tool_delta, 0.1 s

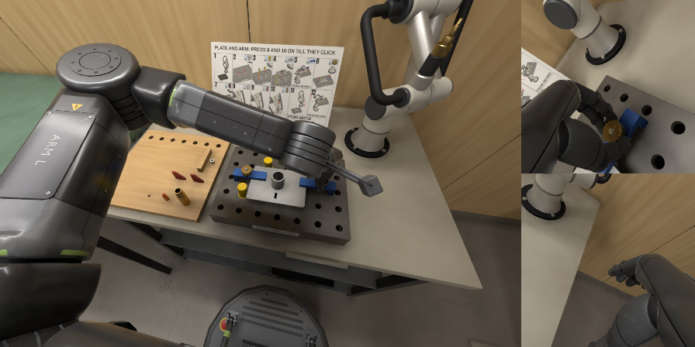R 468 253 102, 0 100 0, 37 0 93, 96, tips 15 -12 123, 21 106 124, 4 106 125, -13 107 122, -28 104 102. L 140 398 272, 1 100 3, -64 3 -77, 19, tips 26 -31 124, 23 -68 126, 5 -61 124, -10 -41 57, -21 -40 52. Base. Head 12 44. Camera 494, -3 80 60, 100 3 0

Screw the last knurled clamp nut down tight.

R498500501500500500500t500500500 L505501500500503540483t486481493i499514496m501507497r500500499l500499499 B500500499
